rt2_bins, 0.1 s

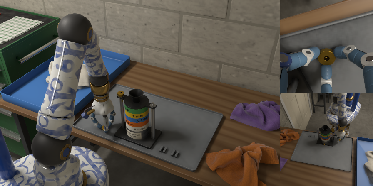R 354 215 21, 0 0 -100, 36 93 0, 25, tips 0 -20 147, 18 11 146, -17 10 146. Base. Camera -129 -690 912, 49 65 -58, 79 -61 -3

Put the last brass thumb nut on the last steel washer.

0 128 128 130 128 128 128 238 128 128 128 127 128 127 128 128 128 128 128 128
